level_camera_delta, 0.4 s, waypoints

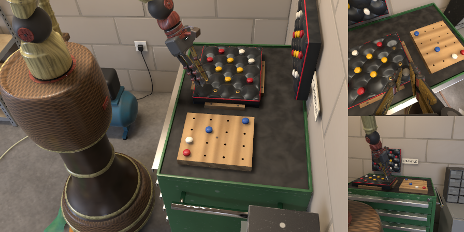R 6 817 915, 40 88 -25, -52 -1 -86, 22. Camera 899, -8 74 67, 99 11 0

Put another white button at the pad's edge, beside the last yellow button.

R516511561501481500478
